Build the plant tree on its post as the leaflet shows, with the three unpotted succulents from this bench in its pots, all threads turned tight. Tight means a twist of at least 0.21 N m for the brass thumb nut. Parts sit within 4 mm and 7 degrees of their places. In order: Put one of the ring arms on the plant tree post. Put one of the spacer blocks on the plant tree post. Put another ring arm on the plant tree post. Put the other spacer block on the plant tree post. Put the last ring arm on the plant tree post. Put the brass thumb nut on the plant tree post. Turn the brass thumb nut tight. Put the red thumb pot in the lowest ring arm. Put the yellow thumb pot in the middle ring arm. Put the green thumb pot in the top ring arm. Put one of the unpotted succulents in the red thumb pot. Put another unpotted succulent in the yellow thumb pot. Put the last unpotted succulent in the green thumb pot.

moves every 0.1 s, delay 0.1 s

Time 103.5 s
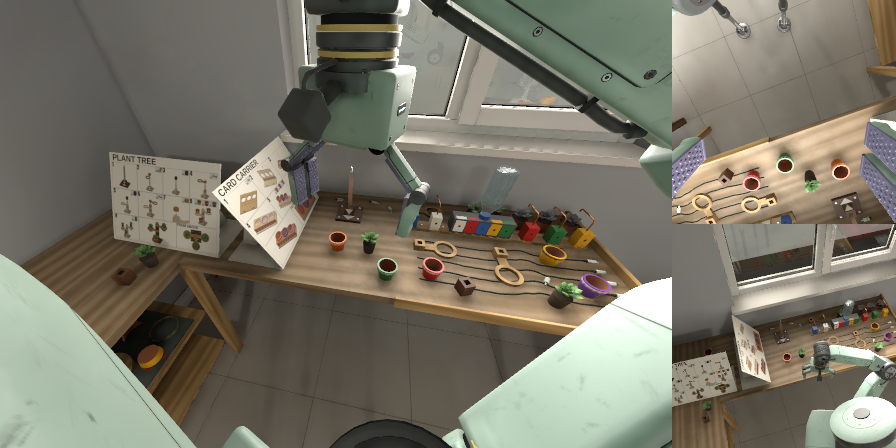C539 R505544303500600500415500552120e576527269

hold
B504501503
B515504512
B529509524
B542513534
B551516542
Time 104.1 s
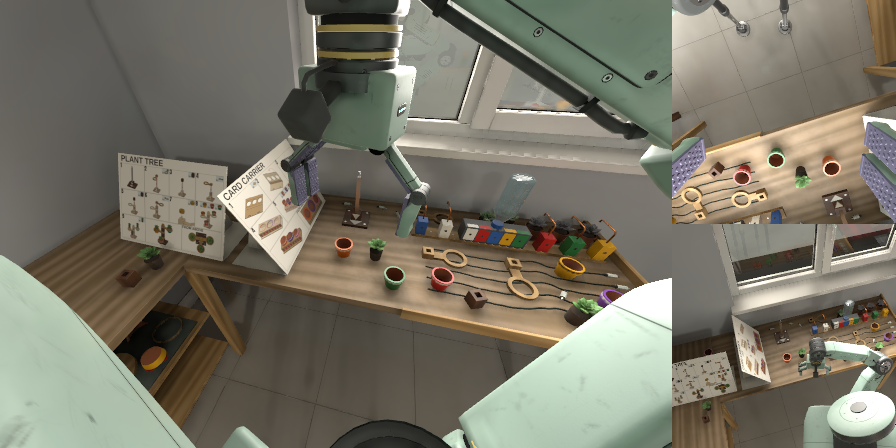C539 R505544303500600501415500552120e576527270

B556518546
B558519548
B555518545
B547515539
B536511530
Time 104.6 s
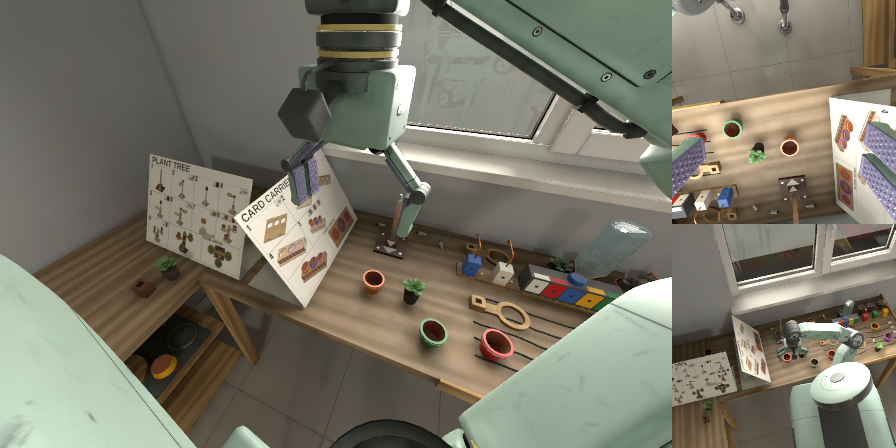C540 R505544303500600500415500552120e576527269

B522507519
B508503507
hold
hold
hold
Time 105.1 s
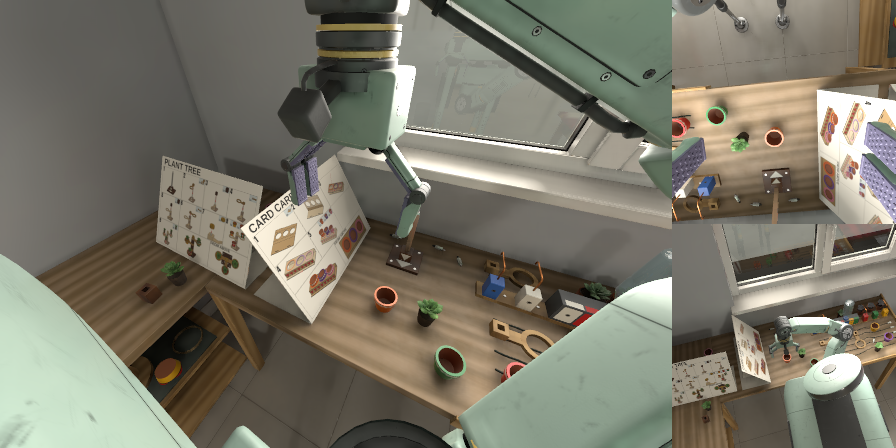C539 R505544303500600500415500552120e576527270

hold
hold
R500500500500501500460
R503502500500504500460
R507506501501508499460
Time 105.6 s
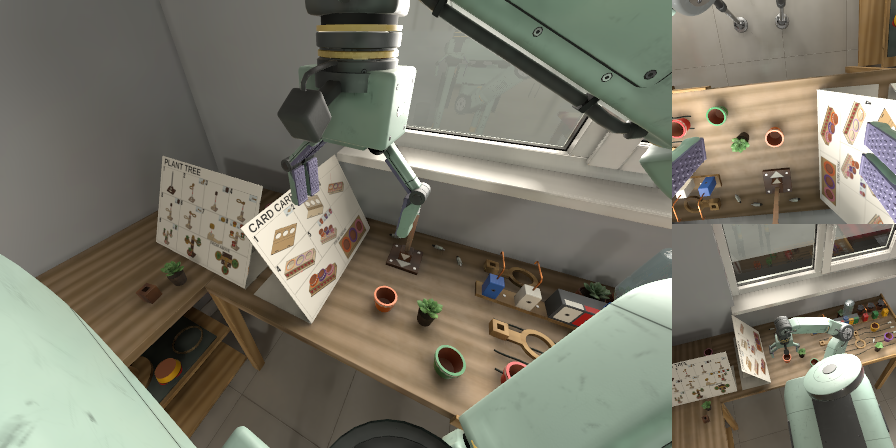C539 R505544303500600500415500553118e576527269

R514510501502516498460
R519514501502524498460
R524518502503531497460
R528521503503535496463
R529522502502535496500
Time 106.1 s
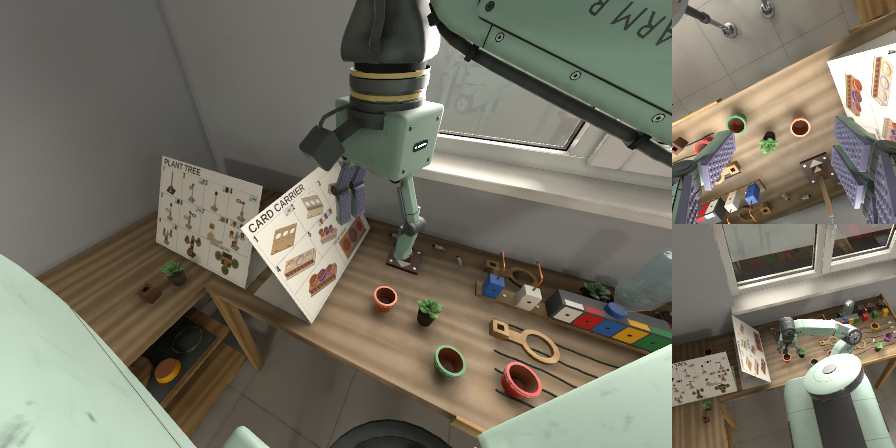C539 R515551304505600503443500582080e580527259

R530522502502536495500e504500471
R529522502501536495500e503501479
R528521502501536495500e502501484
R529522502500537495500e502501486
R529522502499536495500e501501490
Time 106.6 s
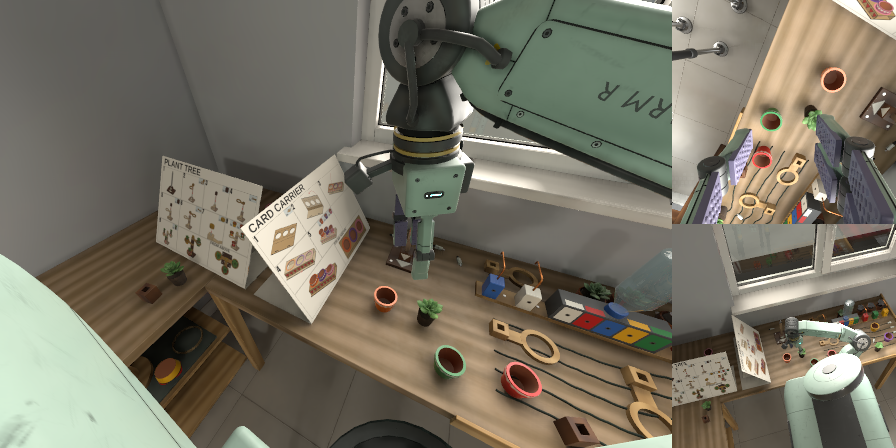C540 R530563305515599499508500600054e583527245

R529522502498535495500e502502493
R529522502498536495500e502502495
R529522502498537495500e502503496
R529522501497537495500e506509501
R528521501496535496500e510514504
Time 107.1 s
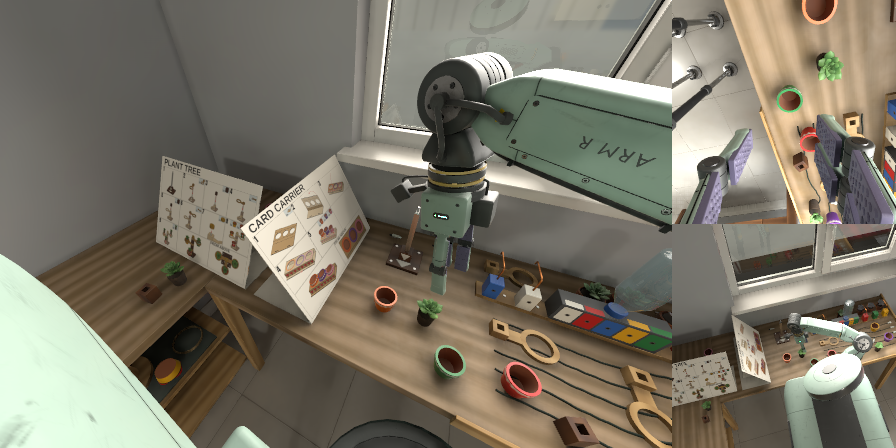C539 R546575306517597483568501573054e584529241

R528522502496536497500e513519505
R528522502496536497500e509514502
R527522502496536498500
R527521501496536499500
R528522502495537499500e510517498
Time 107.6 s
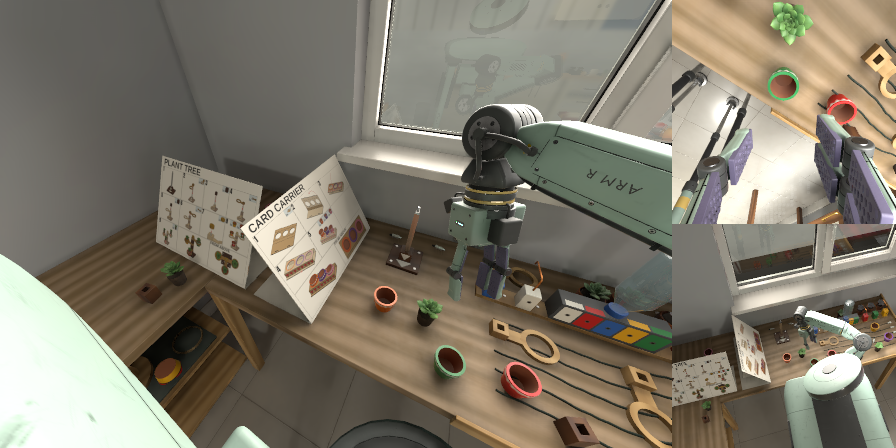C539 R561587307504594467599501515054e588535242

R528522502495536500500e512522499
R527523503495535501500
R527522502496536501500
R527521502496536501500
R528522503496536502500
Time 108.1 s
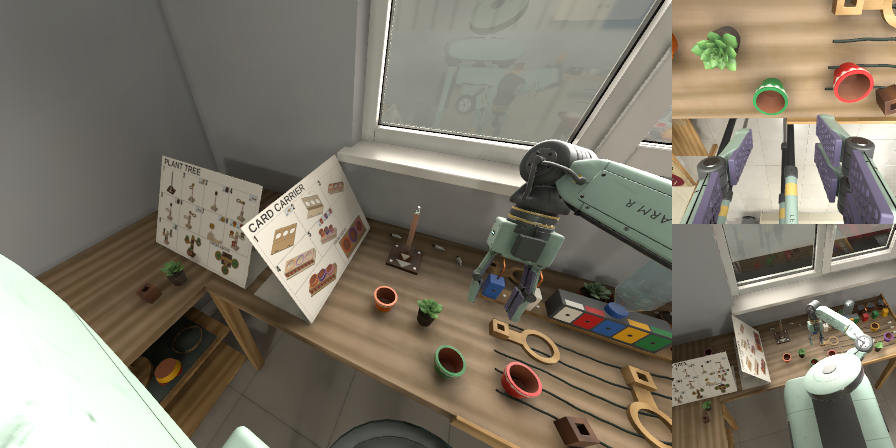C539 R576598308479591464586500449054e592543241

R527522504497536503500
R527522503498536504500
R528522503498536504500
R528522504498536504500
R528522504499536504500
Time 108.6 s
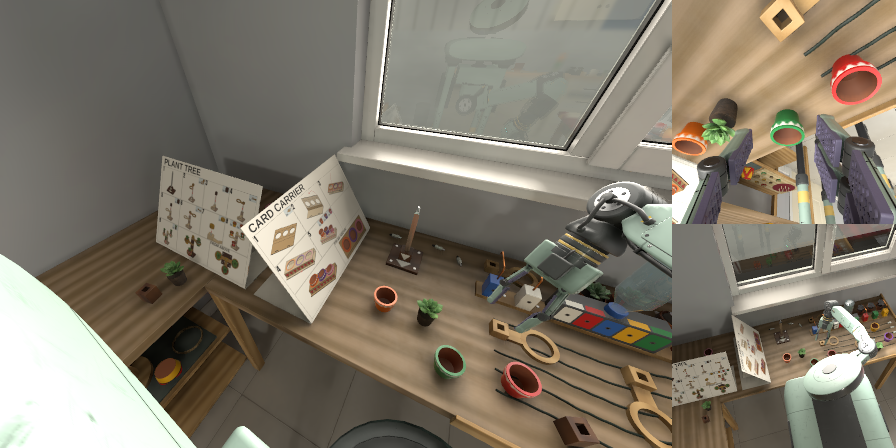C539 R590610310453586482535500407054e595550235

R528522503500536504500
R527521503500535504500
R526519503501532504500
R522517504501528503500
R516512502501520502500
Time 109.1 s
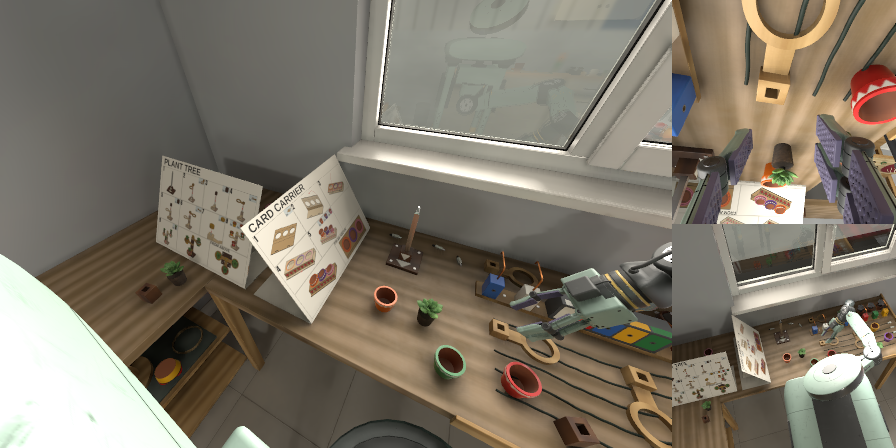C539 R605621312445582515473500404054e597558225

R509507502501512501500
R504503501501506500500
R501501500
hold
hold
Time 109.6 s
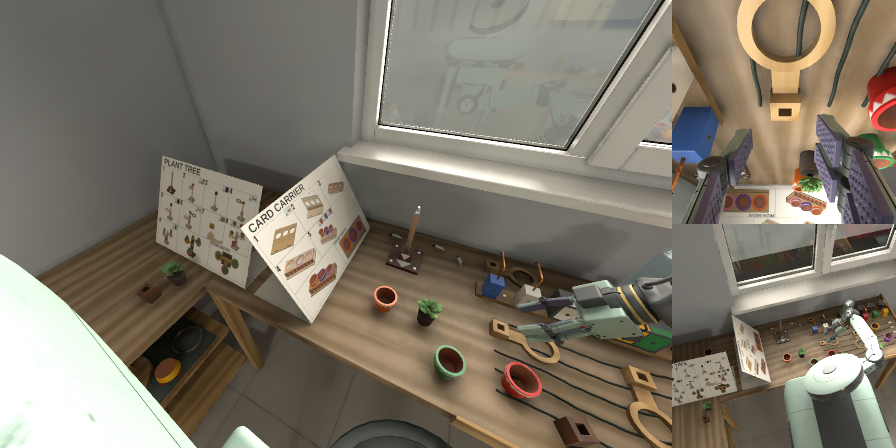C539 R608624313447581525458500409054e596560221

hold
R497505501
R494511503
R490519504
R488523505
R488523505
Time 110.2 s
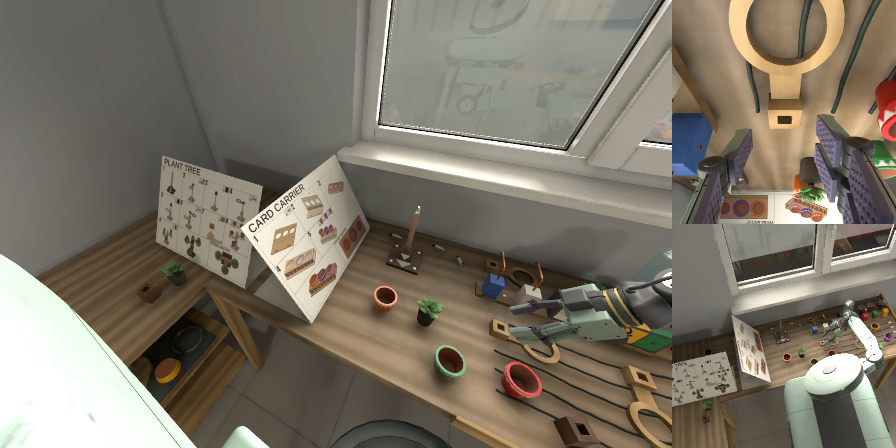C539 R605630314447581525458500409054e597561221

R491519504
R494514503
R497508502
R498503501
hold
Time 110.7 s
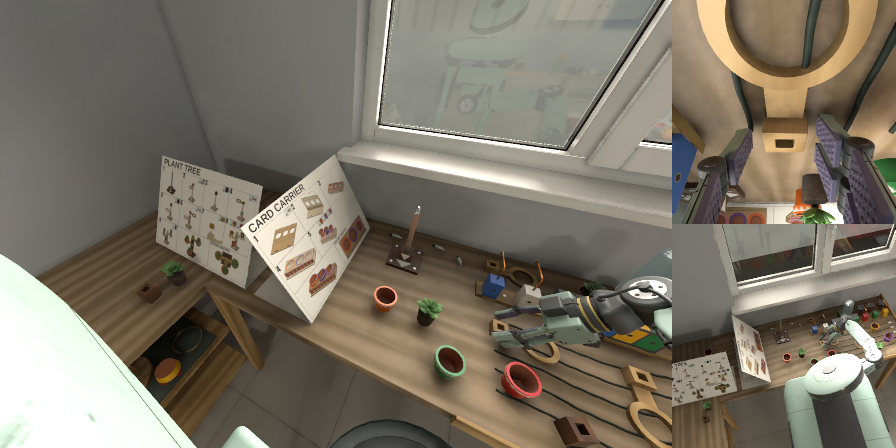C539 R602638316447581525458500409054e598565221

hold
R500500500500500500470
hold
hold
hold
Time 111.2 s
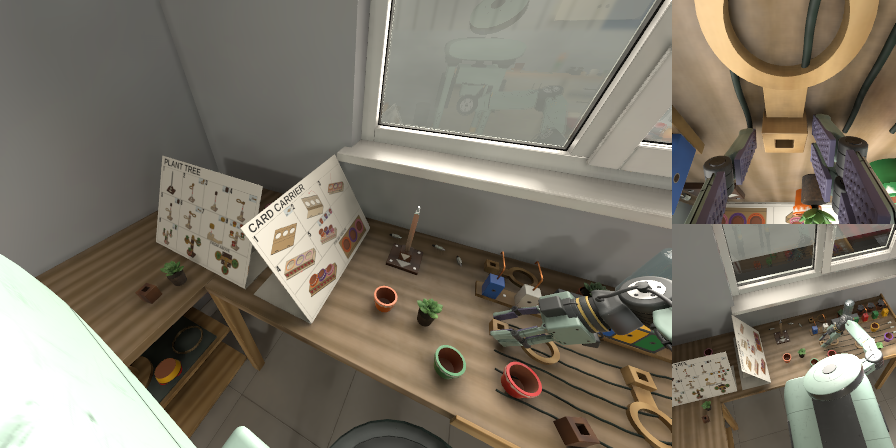C539 R601638316447581525458500409044e598565221

hold
hold
hold
hold
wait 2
R500496500
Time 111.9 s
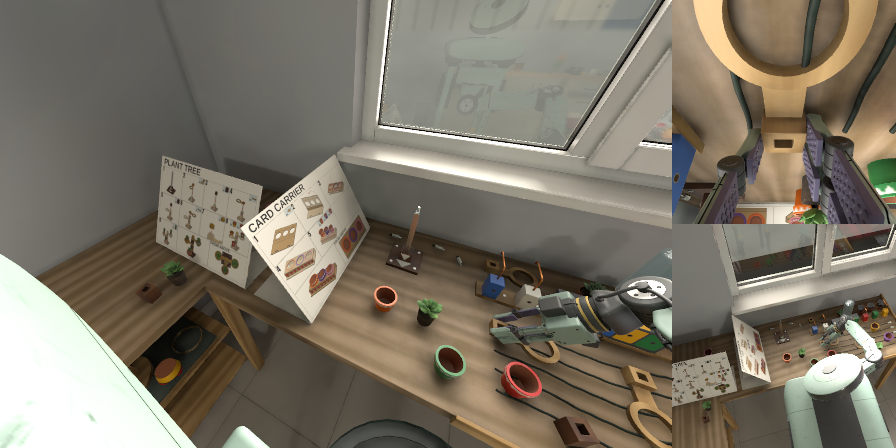C539 R601638316447581525458500409033e598565221

R500492499
R498486499500497499500
R495482498499492499500
R491481496498485497500
R487482494498478495500
